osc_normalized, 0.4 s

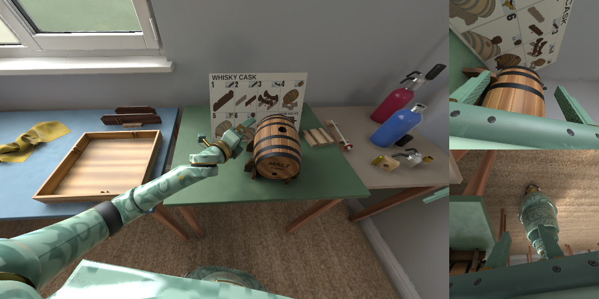R 376 -535 904, -21 42 -88, -89 -46 -1, 46. L 564 -4 934, 85 -49 -17, 1 -31 95, 110. Base. Head 8 50. Camera 166 12 1306, 64 9 -77, 14 -99 0

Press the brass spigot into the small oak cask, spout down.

[0.000, 0.000, 0.000, -0.001, -0.001, -0.014, 0.16, 0.000, 0.000, 0.000, 0.000, 0.000, 0.000, -1.00, 0.192, -0.308, 0.218, 0.000, 0.000]
